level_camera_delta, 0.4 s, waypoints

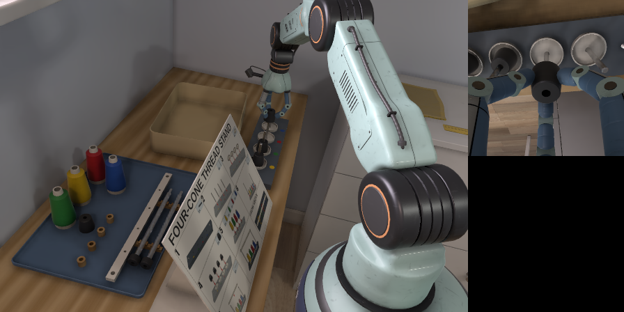R 183 622 1044, -1 100 -1, 77 1 63, 28, tips 0 -22 146, 19 11 146, -19 11 146. Base. Camera 751, 6 61 79, 99 -10 0

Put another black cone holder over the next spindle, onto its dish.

R500517500500500500485t500508497i491494496m508494496 B500500500
